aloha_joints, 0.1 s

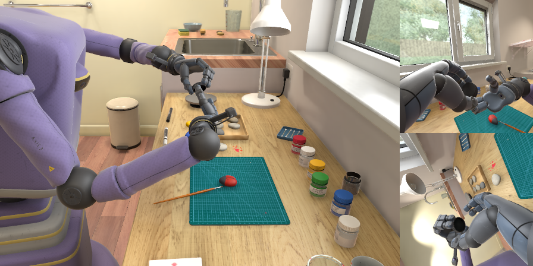R joints 35 16 6 90 102 -84 91, 564 -188 200, -7 81 58, 45 54 -71, 64, tips 17 1 106, 26 80 107, 7 80 107. L joints 84 16 -79 96 22 -26 89, 562 -144 220, 7 -80 -60, -78 33 -53, 31, tips 17 -15 106, 26 -61 106, 7 -61 106. Torso joints 227. Camera 364 -975 471, 21 88 -42, 97 -23 1
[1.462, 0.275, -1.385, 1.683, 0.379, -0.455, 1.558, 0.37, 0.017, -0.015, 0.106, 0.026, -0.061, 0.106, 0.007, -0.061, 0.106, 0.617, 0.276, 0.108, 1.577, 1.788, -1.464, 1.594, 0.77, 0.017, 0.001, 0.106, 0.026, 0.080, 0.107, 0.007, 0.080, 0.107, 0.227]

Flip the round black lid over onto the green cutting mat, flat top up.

[1.574, 0.235, -1.513, 1.626, 0.470, -0.466, 1.540, 0.19, 0.017, -0.025, 0.104, 0.026, -0.054, 0.105, 0.007, -0.058, 0.106, 0.626, 0.337, 0.161, 1.526, 1.849, -1.527, 1.573, 0.78, 0.016, 0.000, 0.105, 0.026, 0.080, 0.107, 0.007, 0.080, 0.107, 0.227]
